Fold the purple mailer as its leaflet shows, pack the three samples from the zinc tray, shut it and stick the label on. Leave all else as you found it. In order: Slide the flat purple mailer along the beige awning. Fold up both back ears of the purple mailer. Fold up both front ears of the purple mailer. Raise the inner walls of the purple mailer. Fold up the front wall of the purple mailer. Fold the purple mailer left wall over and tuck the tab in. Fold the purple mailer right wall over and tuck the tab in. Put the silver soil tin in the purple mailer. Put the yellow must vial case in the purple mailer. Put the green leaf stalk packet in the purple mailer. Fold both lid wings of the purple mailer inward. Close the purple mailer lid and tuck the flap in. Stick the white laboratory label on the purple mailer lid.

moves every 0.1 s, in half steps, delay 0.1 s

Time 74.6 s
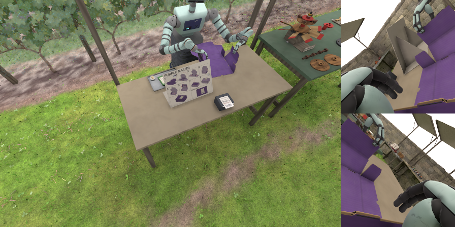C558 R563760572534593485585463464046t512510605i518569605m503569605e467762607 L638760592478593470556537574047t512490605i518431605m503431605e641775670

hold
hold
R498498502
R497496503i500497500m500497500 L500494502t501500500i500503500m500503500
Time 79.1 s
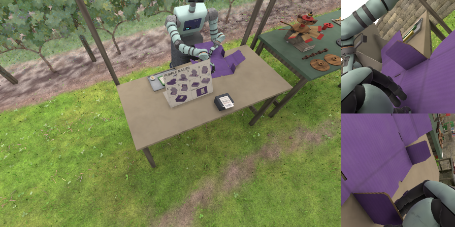C558 R577779544496592461598511517016t512524604i518552606m504554605e505745604 L587790618480594472554535577011t513470604i518447605m503447605e613805700

Rt500504500i500494500m500495500 L500512502t502528502
R505498503t500504500i500493500m500495500 Lt502529502
R507498503t500504500i500494499m500495500 Lt502529502
R507498505t500505500m500495500
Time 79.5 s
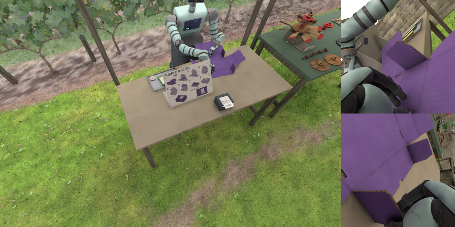C558 R578780543496592461598511517006t513528604i518545606m504548605e506745604 L587790618480594472554535576011t513471604i518447605m503447605e613805700

R507498505t500505500m500495500 Lt502530502
Rt501504499i500497499m500499499
R503496503t501509496i499492497m500499498
Rt502515494i499488495m500497497
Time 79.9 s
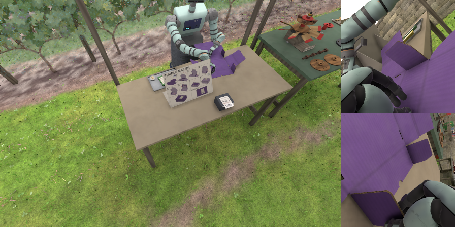C558 R579780543496592461598511517001t512531605i518543605m504544605e507745604 L587790618480594472554535576011t513471604i518447605m503447605e613805700

Rt502515494 Lt503531501
Ri499488495m500496498
R500498502
Lt503531501
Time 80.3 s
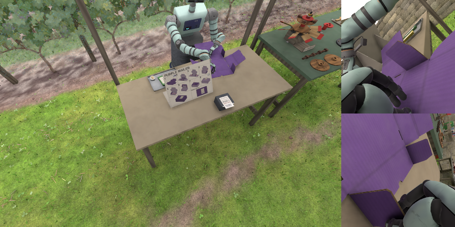C558 R580780543496592461598511517000t513531604i521541605m503544604e507745604 L587790618480594472554535576012t513471604i518447605m503447605e613805700

Rt501515494m500498499
R498490509
R494478520502498498500 Lt503531501
R487464534503498493500
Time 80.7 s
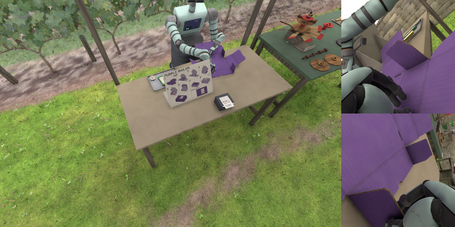C558 R580779544497592461598511517000t514531604i522541605m503543604e507745604 L587790618480594472554535576013t513472603i518447605m503447605e613805700

R483450547502496489500
R480444558502494489500t502516494i494488494 Lt501530502
R477448564502494489500 Lt500529502
R478458570502494489500t506516494i495487494
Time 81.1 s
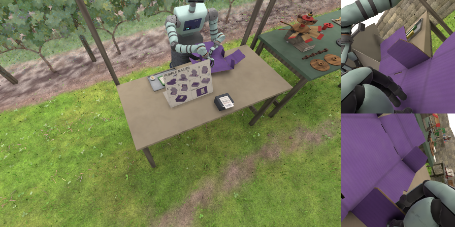C558 R576769554505592461598503520000t510531604i520541605m503543604e495748602 L587790617480594472554535577014t515473603i518447605m503447605e613805700

R478464576500494490500
R478470578498494490500t507515494i499488495 Lt500528502
R478480580496496491500 Lt499528502
R480488576494496491500
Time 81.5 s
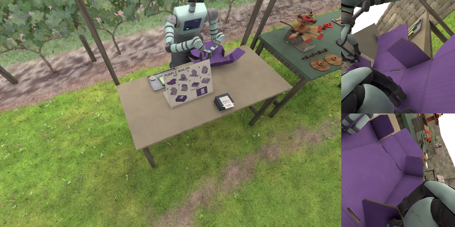C558 R571761570514590459597496523000t511532604i515542605m503543604e482752602 L587790618480594472554535577014t514473603i518447605m503447605e613805700

R482494569492496493500 Lt499527502
R486498556493498495500
R491500543495498497500 Lt498527502
R495500526498498498500
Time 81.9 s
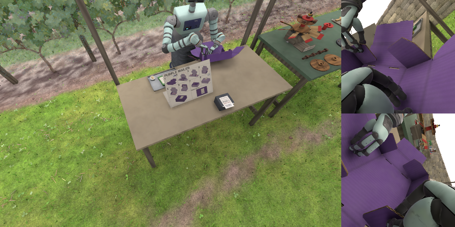C558 R567760583519586453597492525000t512532603i514543605m503544604e473755604 L587790618480594472554535577014t514473603i518447605m503447605e613805700

R498500511 Lt498526503
Lt497526503
hold
hold
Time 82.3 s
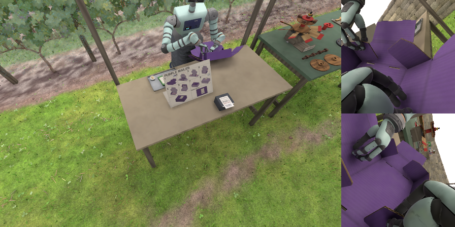C558 R566760586520586453596492526000t512532603i514543605m503544604e471756604 L587789618480594472554535577013t514472604i518447605m503447605e613805700

Rt504514495i502487494m501498500
L502518500
R502502500e504506507 Lt497526500e483500516
Re503502512 Le478492521
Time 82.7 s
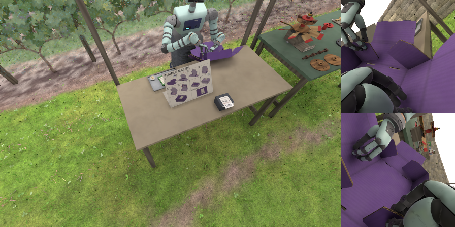C558 R566760586520586453596492526000t512532604i521541605m504544605e471756604 L587789618480594472554535577013t513472605i518447605m503447605e613805700

Re499494516 L502518500e475484528
R502502500e498490521 L502518500t496525501e474478530
Re499488523 Lt495525501e472472531
Re498486527 L502518500t494524501e470468533
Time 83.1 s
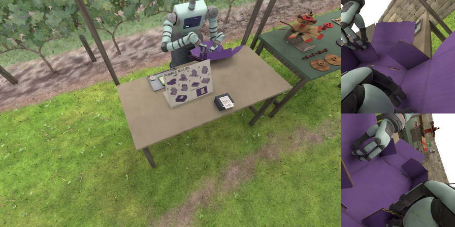C558 R566760586520586453596492526000t512531604i521540605m504544605e471755607 L587790618480594472554535577015t516474604i518447605m503447605e610801703

Rt505516494i495489495e498484529 Lt493523501e470462533
Re498480531 Lt491522501e472458531
Re498480531 Lt490521502e473458528
Re500480529 Lt490520502e477458527
